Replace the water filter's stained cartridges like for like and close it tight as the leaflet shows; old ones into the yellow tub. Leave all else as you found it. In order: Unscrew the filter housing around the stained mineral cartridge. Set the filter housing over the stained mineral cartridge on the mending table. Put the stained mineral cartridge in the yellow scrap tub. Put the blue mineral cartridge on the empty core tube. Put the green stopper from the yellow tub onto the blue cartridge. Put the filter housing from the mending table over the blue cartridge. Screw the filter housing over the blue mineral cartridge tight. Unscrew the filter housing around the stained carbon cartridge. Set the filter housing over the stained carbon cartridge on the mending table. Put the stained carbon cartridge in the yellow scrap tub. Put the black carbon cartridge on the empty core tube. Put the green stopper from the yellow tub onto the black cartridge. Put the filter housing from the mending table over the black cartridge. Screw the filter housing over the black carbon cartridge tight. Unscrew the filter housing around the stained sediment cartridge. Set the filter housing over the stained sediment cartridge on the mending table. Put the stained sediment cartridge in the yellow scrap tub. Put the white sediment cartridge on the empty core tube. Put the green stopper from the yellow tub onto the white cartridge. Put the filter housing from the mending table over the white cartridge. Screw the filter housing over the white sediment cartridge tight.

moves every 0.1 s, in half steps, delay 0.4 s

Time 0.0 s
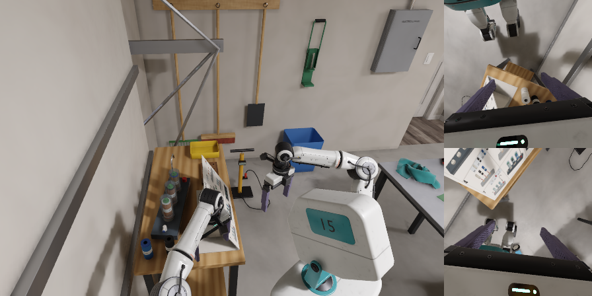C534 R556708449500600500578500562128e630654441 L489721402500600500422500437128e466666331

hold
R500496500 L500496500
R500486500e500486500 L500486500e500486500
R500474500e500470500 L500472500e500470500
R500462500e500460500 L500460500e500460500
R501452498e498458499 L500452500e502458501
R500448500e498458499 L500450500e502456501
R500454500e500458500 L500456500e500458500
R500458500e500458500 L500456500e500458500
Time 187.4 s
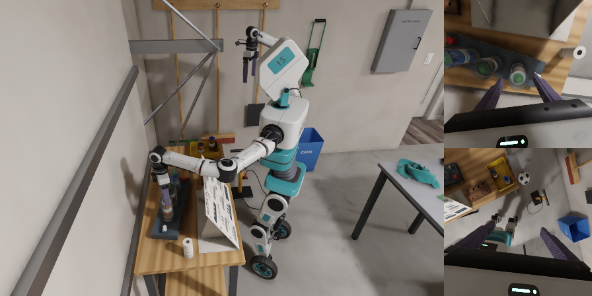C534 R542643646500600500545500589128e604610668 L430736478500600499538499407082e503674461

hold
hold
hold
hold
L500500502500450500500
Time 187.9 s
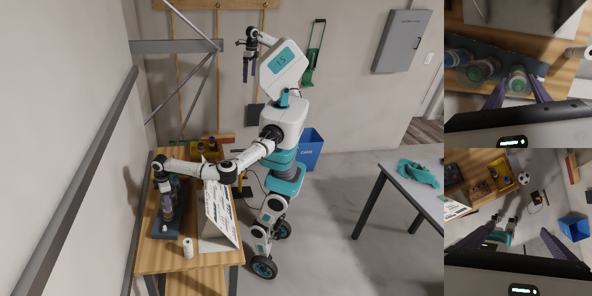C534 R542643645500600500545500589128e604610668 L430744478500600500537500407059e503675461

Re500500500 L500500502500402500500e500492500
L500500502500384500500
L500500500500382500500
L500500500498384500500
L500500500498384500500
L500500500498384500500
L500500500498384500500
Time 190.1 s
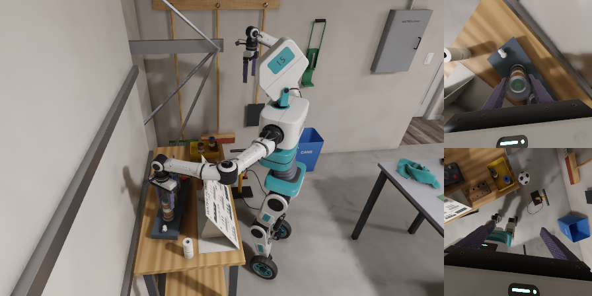C534 R542643645500600500545500589128e604610668 L430743478499600500406499533059e504675460

L500500502500472500500
hold
L500500502500508500500
L500500500500548500500
L500500500500590500500
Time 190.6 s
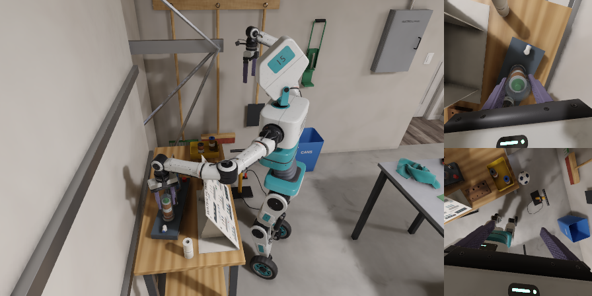C534 R542643645500600500545500589128e605609669 L430743478499600500414499450059e504674460

L500500498500610500500
L500500498500614500500
L500500500500614500500
L500500500500614498500
L500500500500616500500
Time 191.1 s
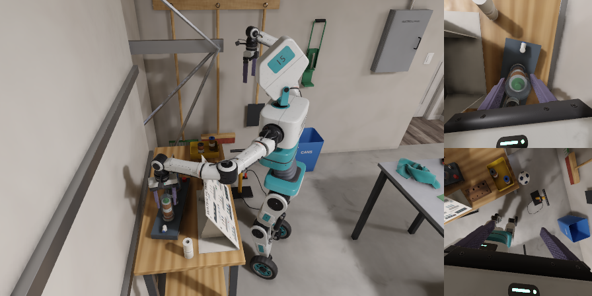C534 R542643646500600500545500589128e605609669 L430743478499600500400499492069e504675460

Re500502500 L500500500500616500500e500494500
L500500500500614500500
L500498502502614500500
L500500500500614500500
L500500498500614500500
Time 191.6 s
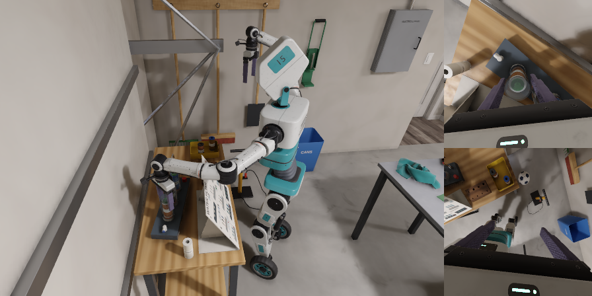C534 R542643646500600500545500589128e605609669 L430743478500600500447500585069e503674461

L500500500500614500500
L500500500500614500500
L500500500500614500500
L500500500500614500500
Re500502500 L500500500500614498500e498494502
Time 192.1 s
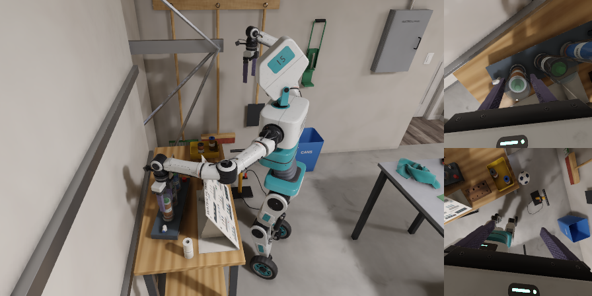C534 R542643646500600500545500589128e605610669 L430743478500600500550500586069e503675461

L500500498500614498500
L500500500500614500500
L500502500500614500500
L500500500500614500500
L500500500500608500479
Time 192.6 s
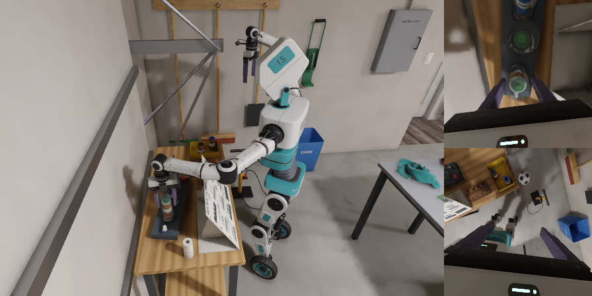C534 R542643645500600500545500589128e605610669 L430743478500600500600500496069e503674461

L500500500500576500500
L500500500500540500500
L500500500500516500500
hold
hold
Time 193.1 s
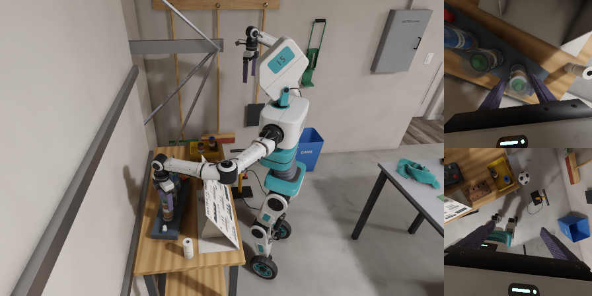C534 R542643646500600500545500589128e604610669 L430743478500600500548500412069e503675460

hold
hold
L498500502500450500500
L498500502500402500500
L500500500500386500500
Re500502500 L500500500500384500500e500494502
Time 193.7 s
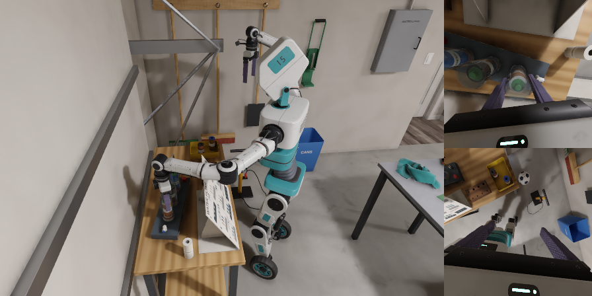C534 R542643645500600500545500589128e604610669 L430743478500600499537500407059e503675460

L500500500500384500500
L500500500500384500500
L500500500500384500500
L500500500500384500500
L500500500500384500500
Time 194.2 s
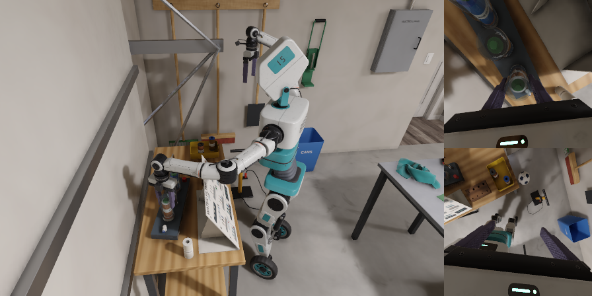C534 R542643646500600500545500589128e604610669 L430743478500600500599500483059e503674461

L500500500500384500500
L500500500500384500500
Re500502500 L502500500500384500500e500494500
L502500500500384500500
L502500502500384500500
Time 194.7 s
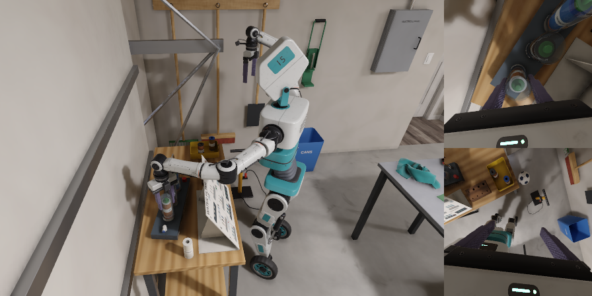C534 R542643646500600500545500589128e604610669 L430743478500600500560499580059e503675461

L502500502500384500500
L502500502500384500500
L502500502500384500500
L502500502500384500500
L502500502500384500500
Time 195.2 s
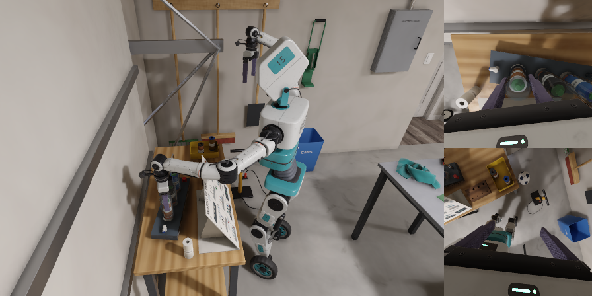C534 R542642645500600500545500589128e604610669 L430743478500600501455499589059e503674461

L502500502500384500500
Re498500500 L500500502500386500500e498494502
L500500502500392500510
L500500502500430500500
L500500502500472500500
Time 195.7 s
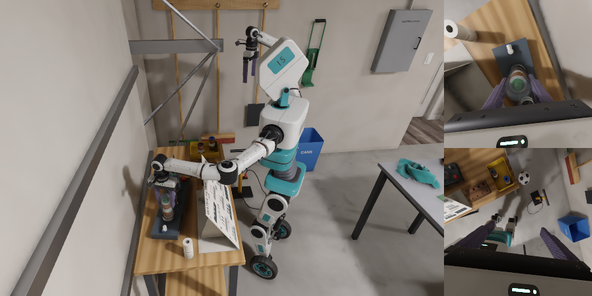C534 R542643645500600500545500589128e604610669 L430743478499600500400499500059e504675460

hold
L500500502500508500500
L500500500500548500500
L500500500500592500500
L500500498500610500500
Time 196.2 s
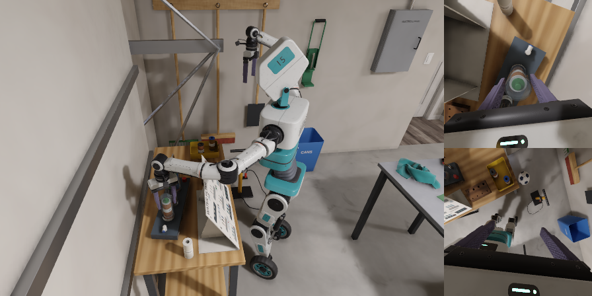C534 R542643646500600500545500589128e604610669 L430743478499600500414499449069e504674460

L500500500500614500500
L500500500500614500500
L500500500500614500500
L500500500500614500500
Re498500500 L500500500500614500500e498494502
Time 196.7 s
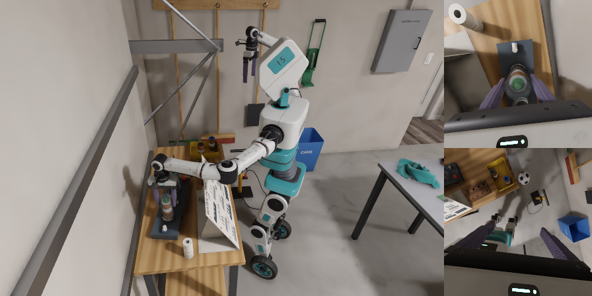C534 R542643646500600500545500589128e604610669 L430743478500600501403499525069e504675460

L500500500500614500500
L500498500500614500500
L500500500500616500500
L500500500500616500500
L500502498500614500500
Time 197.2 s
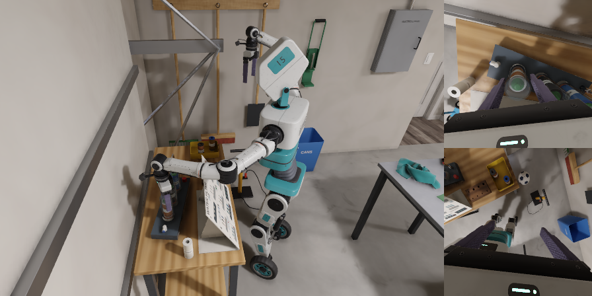C534 R542643646500600500545500589128e604610669 L430743478500600501477499597069e503674461

L500500500500614500500
L500500500500614500500
L500500500500614500500
L500500500500614498500e500494500
L500500500500614498500
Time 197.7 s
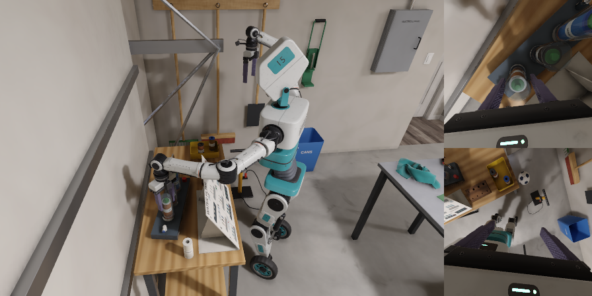C534 R542643646500600500545500589128e604610669 L430743478500600500576500565069e503675461

L500500500500614500500
L500500500500614500500
L500500500500614500500
L500500500500608500479
L500500498500576500500
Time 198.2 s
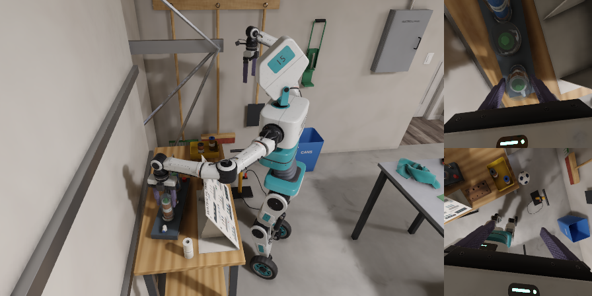C534 R542643646500600500545500589128e604610669 L430743478500600499593500464069e503674461

L500500498500540498500
hold
L498500502500504500500
hold
hold
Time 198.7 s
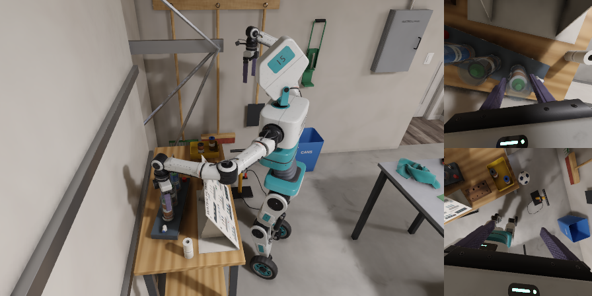C534 R542643646500600500545500589128e604610669 L430743478500600500539500408058e503675460

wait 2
L500500500500450500500
L500500500500400500500
L500500500500384500500
L500500500500386500500
L500500500500384500500
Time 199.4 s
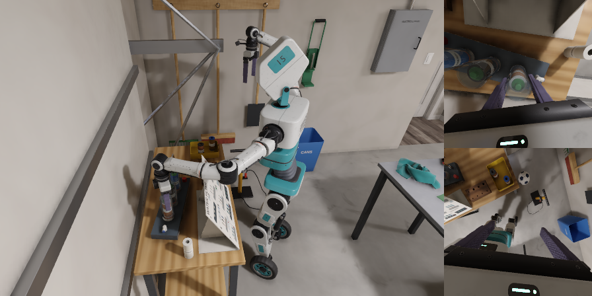C534 R542643645500600500545500589128e604610669 L430743478500600500541500409058e504675460

L500500500500384500500
L500500500500384500500
L500500500500384500500
L500500500500384500500
L500500500500384500500e498494498
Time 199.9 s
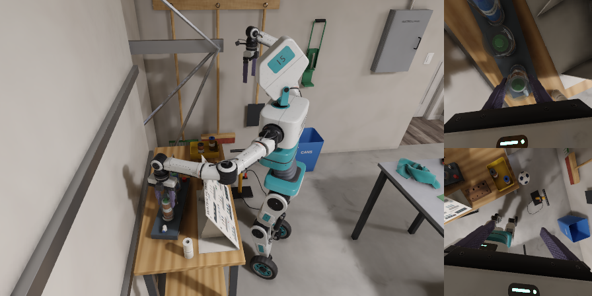C534 R542643646500600500545500589128e604610669 L430742478500600500600500494058e503675461

L502500500500384500500
L502500500500384500500
L502500500500384500500
L502500502500384500500
L502500502500384500500
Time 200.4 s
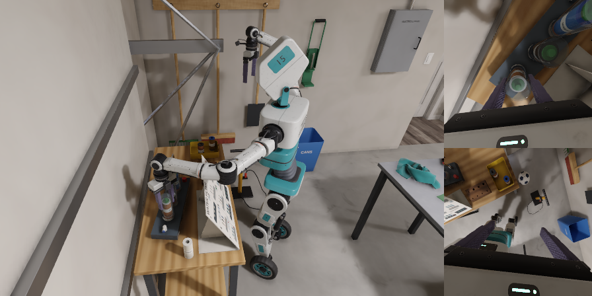C534 R542642645500600500545500589128e604609669 L430742478500600500550500586058e503675461

L502500502500384500500
L502500502500384500500
L502500502500386500500
L502500502500386500500
L502500502500384500500e500494502
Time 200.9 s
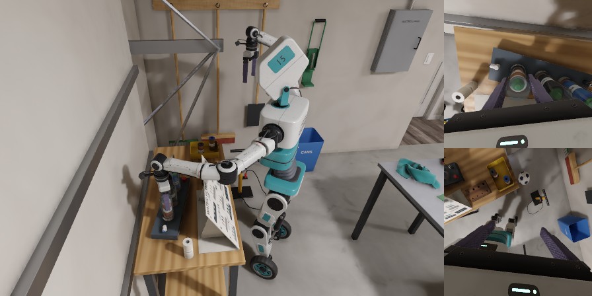C534 R542643645500600500545500589128e604609669 L430742478500600501445499584058e503675461

L500500502500384500500
L500500502500392500510
L500500502500430500500
L500500502500472500500
hold
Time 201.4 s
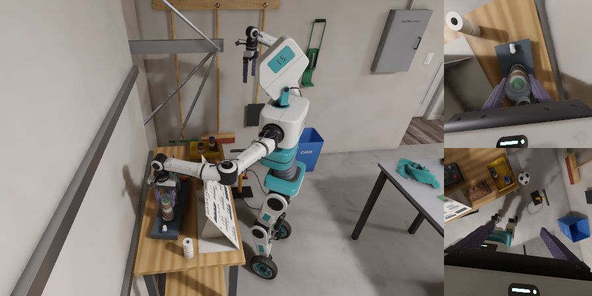C534 R542643645500600500545500589128e604609669 L430742478499600500401499489058e504675460

L500500502500506500500
L500500500500548500500
L500500500500592500500
L500500500500610500500
L500500500500614500500
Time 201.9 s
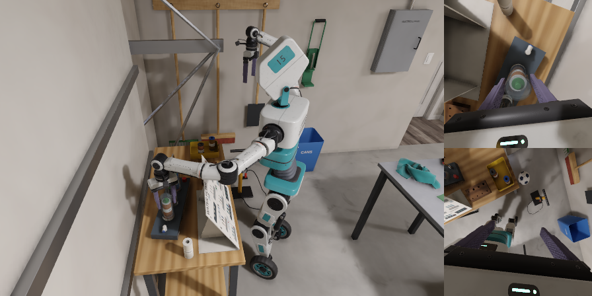C534 R542643646500600500545500589128e604609669 L430742478499600500414499449068e504675460

L500500500500614500500
L500500500500614500500
L500500500500616500500
Re500502500 L500500500500616500500e500494500
L500500500500614500500
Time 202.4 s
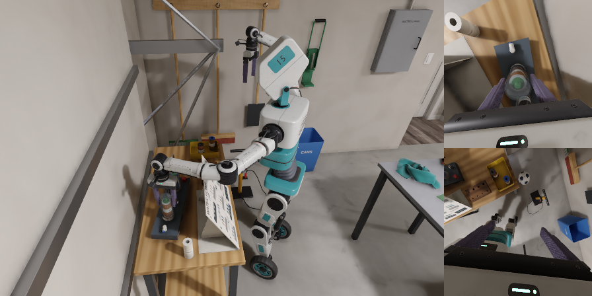C534 R542643646500600500545500589128e604609669 L430742478500600501406500535068e503675461

L500498500500614500500
L500502498500614500500
L498500500502614500500
L500500500502614500500
L500500500500614500500
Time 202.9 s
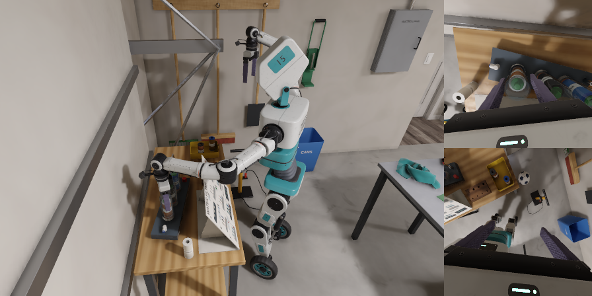C534 R542643646500600500545500589128e604610669 L430742478501600500488500599068e503675461

L500500498500614500500
L500500500500614500500
L500500500500614500500
L500500500500614500500e500494498
L500500500500614500500
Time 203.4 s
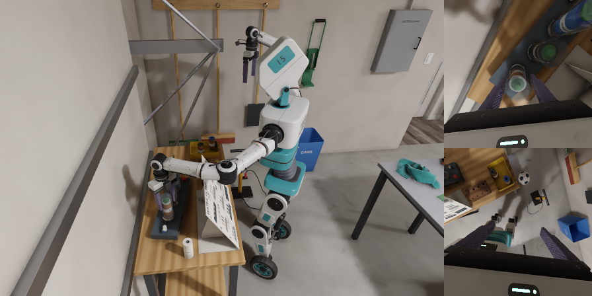C534 R542643646500600500545500589128e604610669 L430742478500600500582500557068e503675461

L500500500500614500500
L500500500500614498500
L500500500500608498479
L500500500500576500500
L500500500500540500500
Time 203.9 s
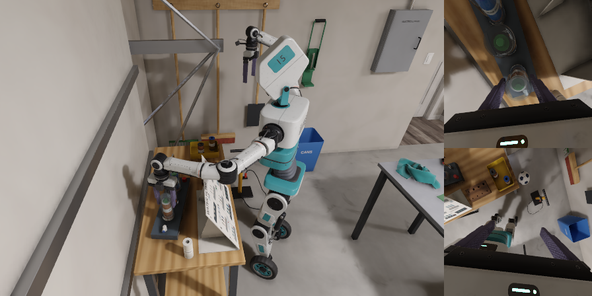C534 R542643645500600500545500589128e605609669 L430742478500600499589500454068e503675461

L500500500500516500500
hold
hold
hold
hold
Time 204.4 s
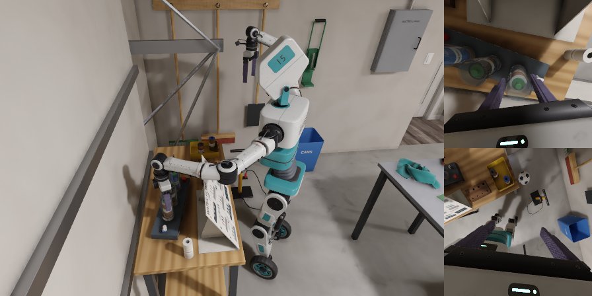C534 R542643646500600500545500589128e604609669 L430742478500600500538500407060e503675461

L500500502500450500500
L500500502500402500500
L500500502500386500500
L500500502500384500500
Re500502500 L500500500500382500500e500494500
L500500500498384500500
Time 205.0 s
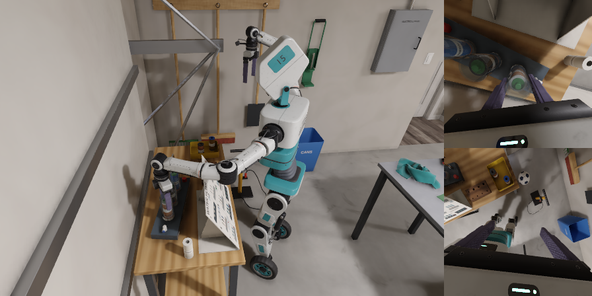C534 R542643645500600500545500589128e604609669 L430742478500600500568500427059e503675461

L500500500498384500500
L500500500498384500500
L500500500498384500500
L500500500498382500500
L500500500498382500500
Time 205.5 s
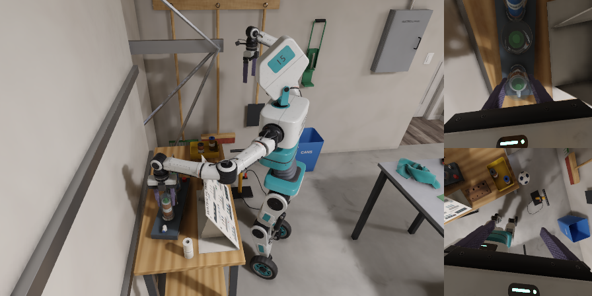C534 R542642645500600500545500589128e604609669 L430742478500600500596499528059e503675461

L500500500498384500500
L500500502498384500500
L500500502498384498500e498496500
L500500502500384498500
L502500502500384498500
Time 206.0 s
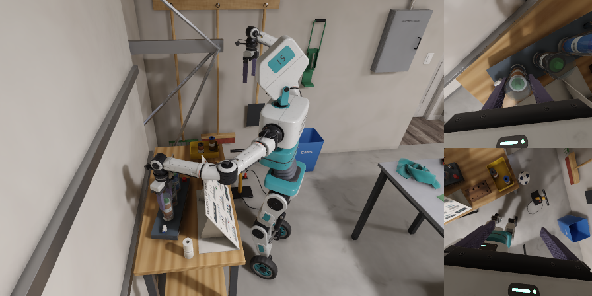C534 R542643645500600500545500589128e604609669 L430742478500600501518499598059e503675461

L502500502500384498500
L502500502500384498500
L500498502500382498500
L500496502500382498500
L500496502500384498500
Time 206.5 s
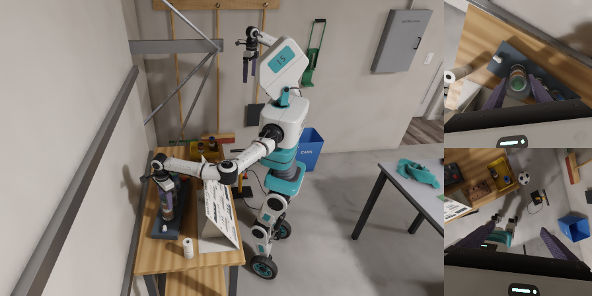C534 R542643645500600500545500589128e604609669 L430742478499600500420499561059e504675460

L500494502500392500500e498494500
L500496502500432500500
L500496500502476500500
hold
hold
